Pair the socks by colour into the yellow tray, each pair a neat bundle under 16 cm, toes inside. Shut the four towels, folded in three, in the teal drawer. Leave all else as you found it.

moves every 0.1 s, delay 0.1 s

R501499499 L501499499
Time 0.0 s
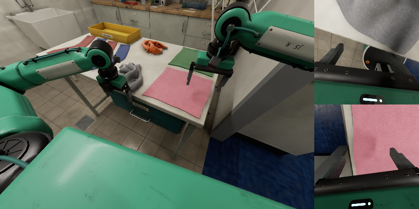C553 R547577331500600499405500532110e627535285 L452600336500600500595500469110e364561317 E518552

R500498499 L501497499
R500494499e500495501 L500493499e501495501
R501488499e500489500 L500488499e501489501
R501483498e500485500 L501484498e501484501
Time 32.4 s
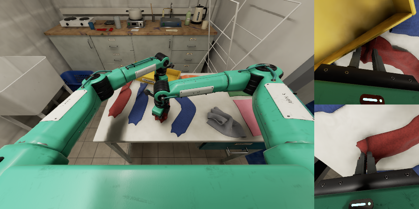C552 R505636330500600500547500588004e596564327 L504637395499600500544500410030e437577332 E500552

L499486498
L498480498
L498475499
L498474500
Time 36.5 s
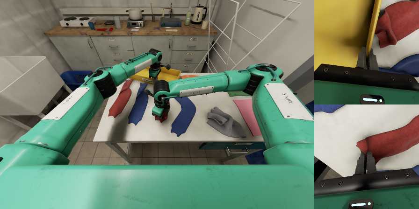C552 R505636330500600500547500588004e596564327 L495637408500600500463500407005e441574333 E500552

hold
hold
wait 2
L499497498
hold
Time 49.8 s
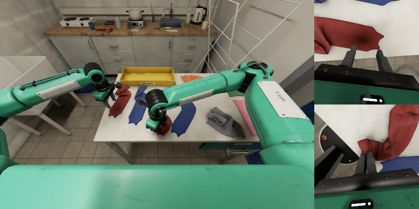C552 R500624311500600500547500588004e590561330 L430625348500600501474501403050e357571292 E500552

R505467516
R505467516
R504468516
R504468517
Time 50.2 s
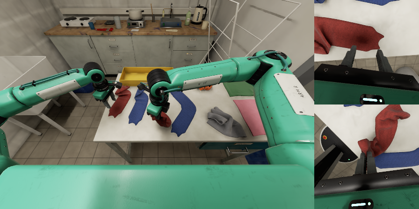C552 R501610318500600500547500588004e593551329 L430624348500600501474501403050e357571292 E500552

R504469519500498500500
R503470519500496500500
R502470520500495500500
R502470521501495500500
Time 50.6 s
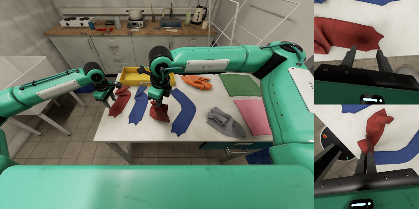C552 R502596328500600500542500591004e595544327 L430624348500600501474501403050e357571292 E500552

R502471521501494500500
R502471521500494500500
R502471522500495500500
R502471521500495500500
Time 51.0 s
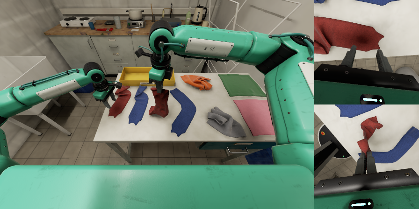C552 R503583338500600500535500594004e594539327 L430624348500600501474501403050e357571292 E500552

R502470521501494500500
R501471522501494500500
R501473523500495500500
R501476525500494500500e491481498
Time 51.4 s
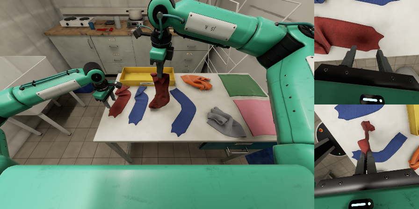C552 R503571348500600500526500596004e592534327 L430624348500600501474501403050e357571292 E500552

R501477527501493500500e491475496
R500478528501493500500e487483499
R500480529500494500500e484492502
R500481530500494500500e483487500
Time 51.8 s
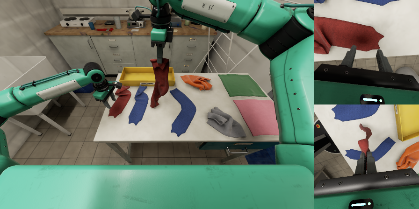C552 R503562362500600499516501599004e586526326 L430625348500600501474501403050e357571292 E500552

R500480530501493500500e482482498
R500479530501493500500e480487499
R500480529501493500500 L501499498
R500481528501493500500
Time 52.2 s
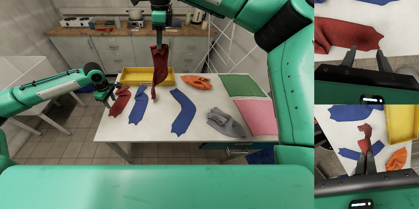C552 R502553376500600500506501600004e578520325 L430625347500600501474501403050e357571292 E500552

R500485523501495500500
R500489516501496500500
R501494508
hold
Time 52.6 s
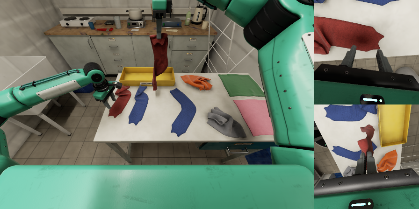C552 R502548384500600500500500600004e571518326 L431625347500600501474501403050e357571292 E500552

R502499498500500500500
hold
hold
hold
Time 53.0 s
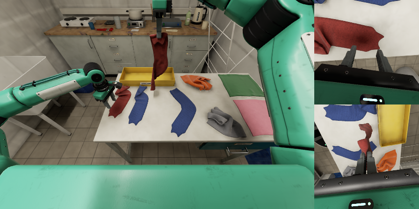C552 R502548384500600500500500600004e571518326 L431625347500600501474501403050e357571292 E500552

hold
hold
hold
hold
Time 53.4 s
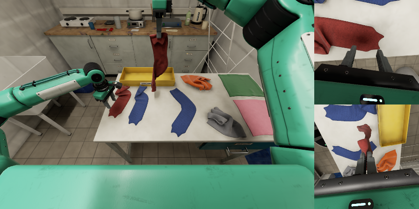C552 R502548384500600500500500600004e571518326 L431625347500600501474501403050e357571292 E500552

hold
hold
hold
hold
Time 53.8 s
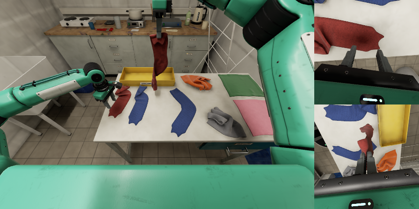C552 R502548384500600500500500600004e571518326 L430625347500600501474501403050e357571292 E500552

hold
hold
hold
hold
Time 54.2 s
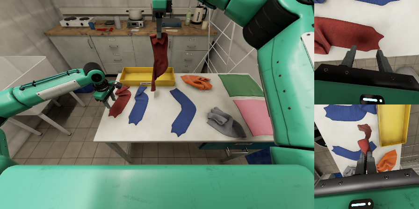C552 R502548384500600500500500600004e571518326 L430625347500600501474501403050e357571292 E500552

hold
hold
hold
hold
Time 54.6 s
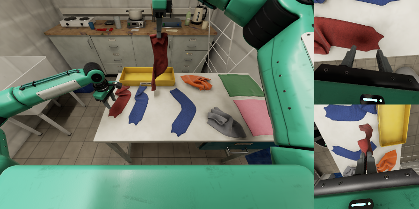C552 R502548384500600500500500600004e571518326 L430625347500600501474501403050e357571292 E500552

hold
hold
hold
hold
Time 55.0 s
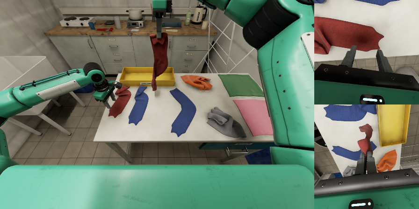C552 R502548384500600500500500600004e571518326 L430625347500600501474501403050e357571292 E500552

hold
hold
hold
hold
R501499500500503500500
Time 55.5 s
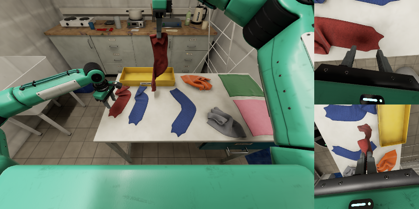C552 R502548384500600500500500600004e571518326 L430625347500600501474501403050e357571292 E500552

R501499501500507500500
R502500502500511500500
R502500502500514500500
R501500503501516500500
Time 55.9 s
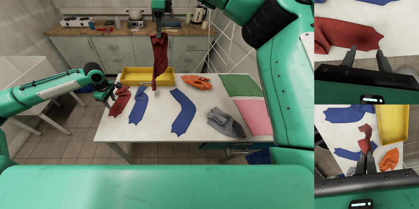C552 R502548385500600500513500599004e570518326 L431625347500600501474501403050e357571292 E500552

R501500503501516500500
R502500503500516500500
R502500503500516500500
R502500503500516500500
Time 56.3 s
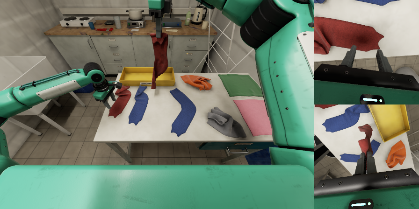C552 R502549387500600500537500593004e569518326 L431625347500600501474501403050e357571292 E500552

R502499503501516501500
R502499503501516501500
R502500503500516500500
R501500503500516500500
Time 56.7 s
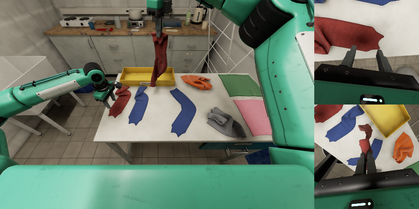C552 R503549389500600500559500581004e567518326 L430625347500600501474501403050e357571292 E500552

R501500503500516500500
R502500503500515500500
R502500503500515500500
R502500503501516500500
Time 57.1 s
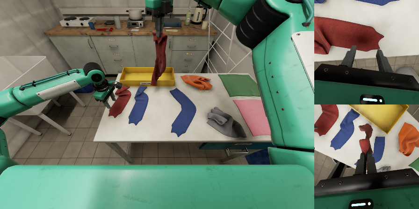C552 R503549391500600500577500564004e566518326 L431625347500600501474501403050e357571292 E500552

R502500502501516500500
R502499503500516500500
R502500503500515500500
R501504501500512500500
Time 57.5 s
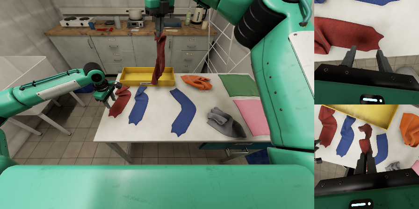C552 R503550393500600500590500544004e564518326 L431625347500600501474501403050e357571292 E500552

R501509500500508500500
R502512499
R502513498
R502511497
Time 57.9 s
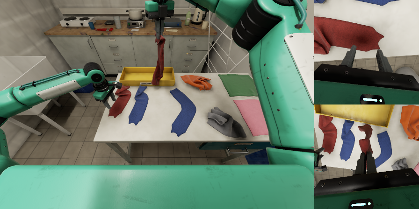C552 R503554393501600500594500535004e566520327 L431625347500600501474501403050e357571292 E500552

R501508497
R501504498
hold
hold
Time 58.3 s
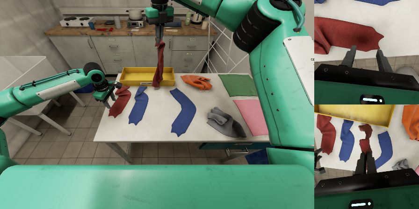C552 R503558393500600500594500535004e567521327 L431625347500600501474501403050e357571292 E500552

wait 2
R502498498
hold
R502499498
hold
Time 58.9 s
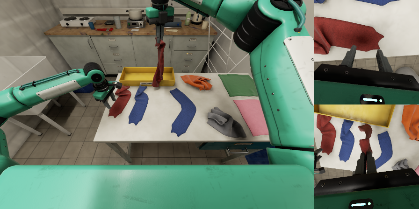C552 R503557393500600500594500535004e567521327 L431625347500600501474501403050e357571292 E500552

hold
R501504497
R501509495
R502515493
R502519490
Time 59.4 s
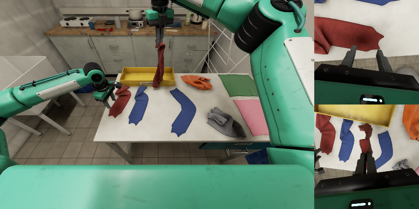C552 R503560392501600500594500535004e570523328 L431625347500600501474501403050e357571292 E500552

R503519487500498501500e513506501
R504517484500496501500
R505515483500496500500
R505516482500495500500
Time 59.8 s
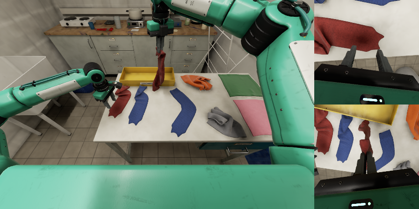C552 R504569386500600500592500538004e577525327 L431625347500600501474501403050e357571292 E500552

R504516483500495500500
R505516483500496500500
R505516483500495501500
R505516482500495501500
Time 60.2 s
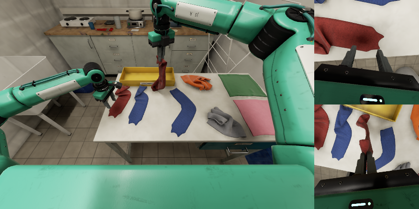C552 R506577379500600500589500545004e584528327 L430625347500600501474501403050e357571292 E500552

R505515482500495500500
R503515483500494500500
R502516483500493500500
R502517482499492500500
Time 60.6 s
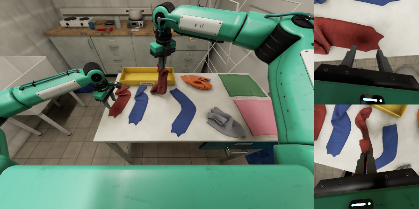C552 R507584372500600501585500553004e590531326 L430624347500600501474501403050e356571292 E500552

R503516482499492500500
R503515483500492500500
R502516482500491500500
R501516482500491500500
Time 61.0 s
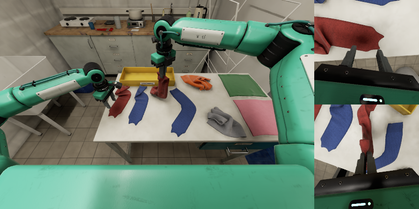C552 R507592364500600500577500563004e593535326 L430625347500600501474501403050e356571292 E500552

R502516482500492500500
R502516482500492500500
R502516482500491500500
R502515483500492500500
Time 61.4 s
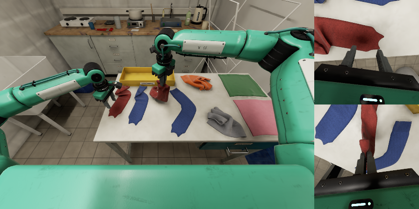C552 R508599356500600500568500573004e596538326 L430625347500600501474501403050e356571292 E500552

R502512486500494500500
R502508490500495500500
R501504494
hold
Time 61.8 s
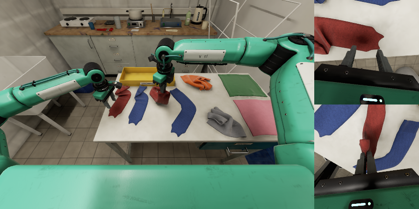C552 R508604351500600500562500579004e597540326 L430625347500600501474501403050e356571292 E500552

hold
hold
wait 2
R500502496500499500500
R500506491500498500500
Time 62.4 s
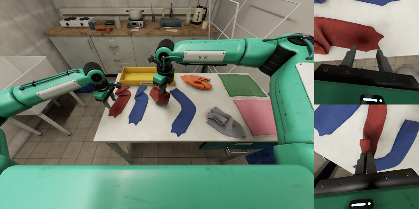C552 R508605351500600500561500579004e597540326 L430625347500600501474501403050e356571292 E500552

R499511486500497500500
R498513483500496500500
R498514482500496501500
R498515482500497501500e499505501
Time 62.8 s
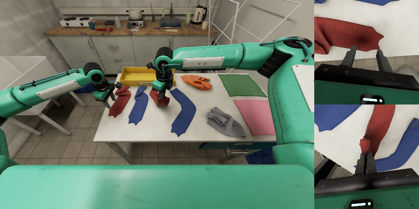C552 R507611344500600500557500582004e598543326 L430625347500600501474501403050e357571292 E500552

R498515481500497500500
R497514481500496500500
R498514482500496500500
R498514482500496500500
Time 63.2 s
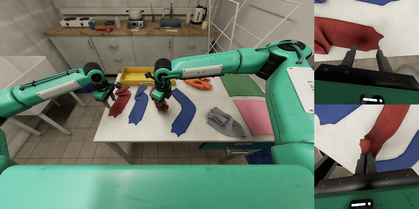C552 R505618336500600500553500585004e596546327 L430625347500600501474501403050e357571292 E500552

R497515482500496500500
R497515482500497500500
R497515483500497500500
R496516484
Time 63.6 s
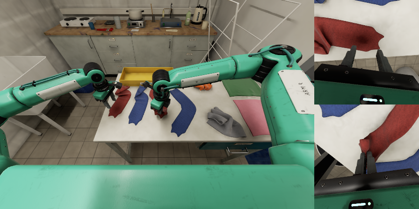C552 R504625329500600500548500587004e594549328 L430625347500600501474501403050e357571292 E500552

R495516484500498500500
R495515484500497501500
R495515484500497501500
R496516484500498500500
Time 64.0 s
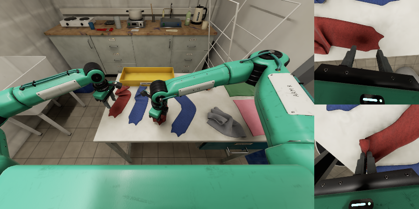C552 R501632322499600500545500589004e591554330 L430625347500600501474501403050e357571292 E500552

R496517484500498500500
R497517486
R498514490500499500500
R499511493
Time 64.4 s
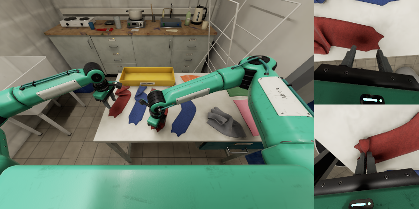C552 R499639316500600500543500590004e588559331 L430625348500600501474501403050e357571292 E500552

hold
R501501499
hold
hold
hold
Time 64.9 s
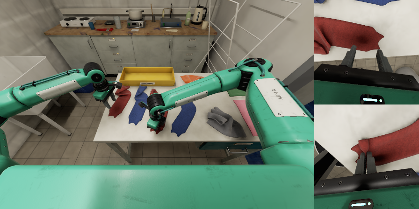C552 R499641316500600500543500590004e587560331 L430625348500600501474501403050e357571292 E500552

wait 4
R500500500
hold
R501500499
hold
R501500499
hold
R501500499
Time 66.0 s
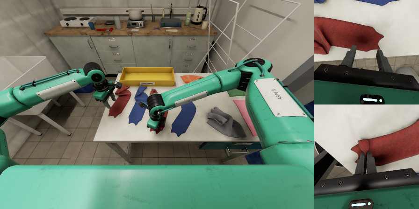C552 R499642316500600500543500590004e587561331 L430625348500600501474501403050e357571292 E500552

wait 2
R500499496500500500540
R498499492500500500540
R496500490500500500532
R495500489
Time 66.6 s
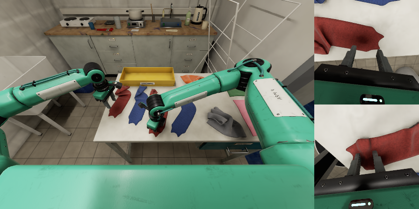C552 R498642314500600500543500590050e585561331 L430625348500600501474501403050e357571292 E500552

R497499491
hold
R501500499
hold
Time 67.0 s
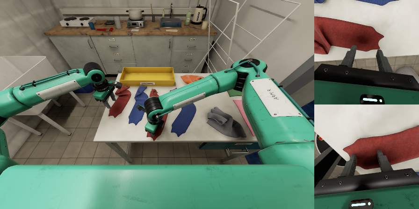C552 R497642312500600500543500590050e584561331 L430625348500600501474501403050e357571292 E500552

hold
R500500499
hold
R501500499
hold
R501497499
R501491499
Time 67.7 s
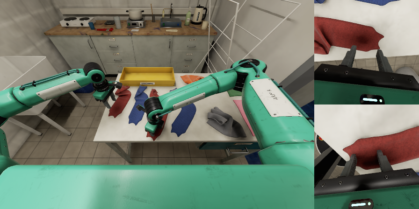C552 R497642311500600500543500590050e584561331 L430625348500600501474501403050e357571292 E500552

R501484499
R501478499
R503477504
R506478511500499500500
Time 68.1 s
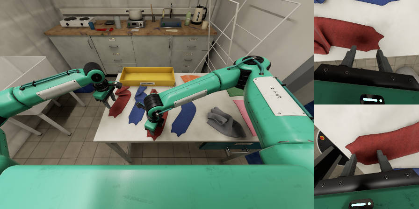C552 R497634312500600500543500590050e585556331 L430625348500600501474501403050e357571292 E500552

R510482521500497500500
R513486531500495500500
R516489537500495500500
R518490540501495500500e520492493
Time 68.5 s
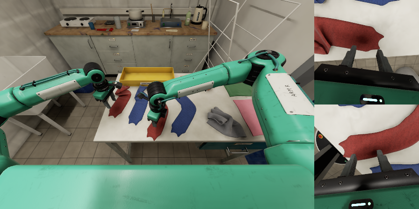C552 R501627323500600500539500592050e593552329 L430625348500600501474501403050e357571292 E500552

R518490541501494500500e516492494 Le501497502
R517490541500494500500
R518490542500495500500
R518492541500495500500
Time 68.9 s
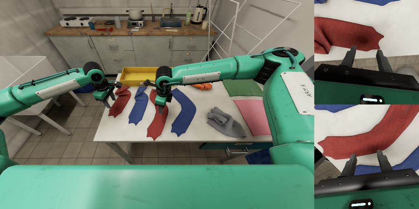C552 R509623342500600500530500595050e600550326 L430625348500600501474501403050e356570292 E500552

R518490542501495500500
R518490541501495500500
R517491541501494500500
R516492541501494500500
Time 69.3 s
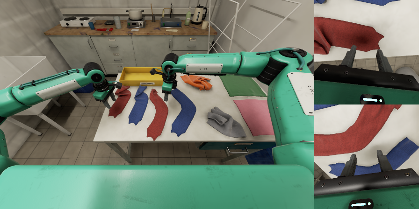C552 R517619361499600500523500597050e602549325 L430625347500600501474501403050e356570292 E500552

R513493541500495500500
R509495541500494500500
R505498540501493499500e481501507
R501500540501494499500e476502508
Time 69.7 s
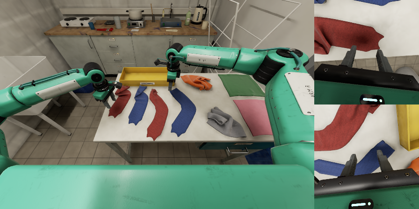C552 R522617380499600499513501599050e597550327 L430624347500600501474501403050e356570292 E500552

R499500540501494500500e471505510
R500501540501493500500
R500501535501494500500
R500500526501496500500
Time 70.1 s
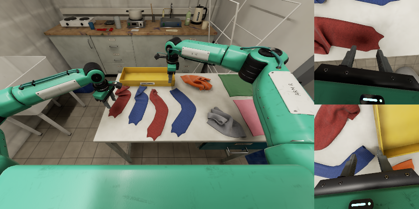C552 R522618398500600500503500600050e585552331 L430625347500600501474501403050e356570292 E500552

R500500516501497500500
R500499506
hold
hold
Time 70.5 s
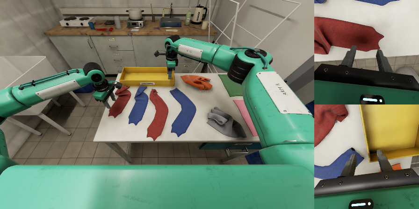C552 R522618405500600500499500600050e581553332 L430625347500600501474501403050e356570292 E500552

hold
R492500499500500500486
R481501499
R468502498
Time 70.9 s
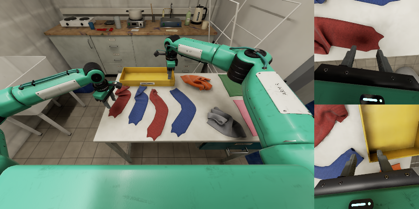C552 R519618405500600500499500600037e577553333 L430624347500600501474501403050e356570292 E500552

R460503498
R457503497
R458503497
R462505498
